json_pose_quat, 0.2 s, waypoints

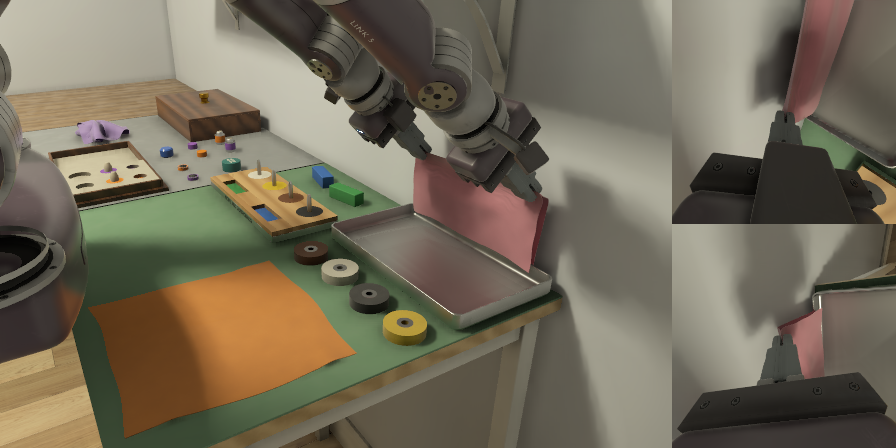R 648 -236 144, 71 1 -71, -71 0 -71, 2. L 647 -25 139, 69 0 -72, -72 0 -69, 2. Base. Camera 116 -667 398, 46 78 -43, 86 -51 -1
{"right": {"position": [0.648, -0.236, 0.144], "rotation": [0.273, -0.653, 0.654, -0.268], "gripper": 0.002}, "left": {"position": [0.647, -0.025, 0.139], "rotation": [0.264, -0.656, 0.656, -0.265], "gripper": 0.002}, "base": [0.000, 0.000, 0.000]}

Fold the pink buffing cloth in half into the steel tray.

{"right": {"position": [0.645, -0.235, 0.126], "rotation": [0.272, -0.651, 0.655, -0.270]}, "left": {"position": [0.644, -0.025, 0.121], "rotation": [0.266, -0.657, 0.655, -0.263]}}
